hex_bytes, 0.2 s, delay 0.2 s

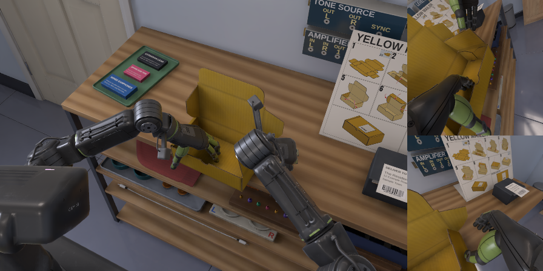R 117 821 636, -25 82 51, 97 20 16, 59, tips 14 11 124, 21 85 125, 4 85 126, -12 85 122, -28 86 109. L -73 905 673, -4 100 0, -97 -4 -23, 96, tips 15 12 123, 21 -106 124, 4 -107 125, -13 -107 122, -28 -104 103. Base. Camera 1704, -4 76 65, 100 6 0

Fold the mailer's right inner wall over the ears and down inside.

8127548677BD7768A16007FF74981180084B80780082D80A80080080080080080080080080080080080000080080080080080080080E8037FA800800800800800800800800800
